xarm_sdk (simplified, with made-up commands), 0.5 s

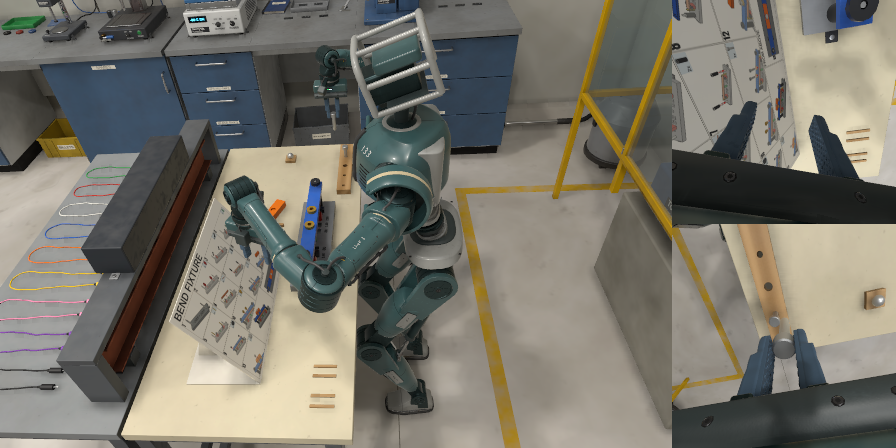R 257 -390 229, 0 0 -100, 100 2 0, 21. L 401 287 217, 0 1 -100, -93 36 0, 54. Base. Camera 61 1131 1099, 11 -73 -67, -99 -7 -9
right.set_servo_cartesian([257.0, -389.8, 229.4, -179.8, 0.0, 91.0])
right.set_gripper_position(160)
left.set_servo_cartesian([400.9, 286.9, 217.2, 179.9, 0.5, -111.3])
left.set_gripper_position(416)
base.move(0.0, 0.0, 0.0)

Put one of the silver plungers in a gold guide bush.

right.set_servo_cartesian([282.6, -273.4, 229.1, -179.9, -0.1, 91.0])
right.set_gripper_position(3)
left.set_servo_cartesian([400.9, 286.9, 217.1, 179.9, 0.4, -111.3])
